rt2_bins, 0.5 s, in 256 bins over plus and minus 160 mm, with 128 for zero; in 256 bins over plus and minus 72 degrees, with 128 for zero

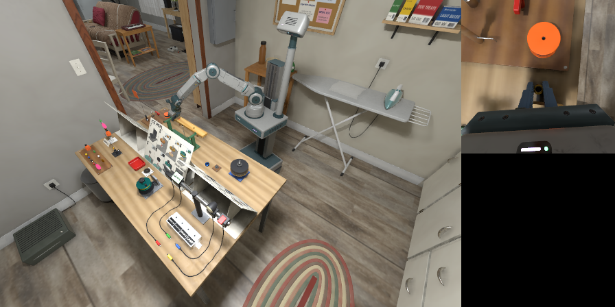R 614 -405 835, 14 -37 -92, -93 -36 0, 17. Base. Camera 1063 966 1811, -42 -55 -72, -79 62 -1

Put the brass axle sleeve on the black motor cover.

0 124 161 178 128 127 137 255 128 128 128
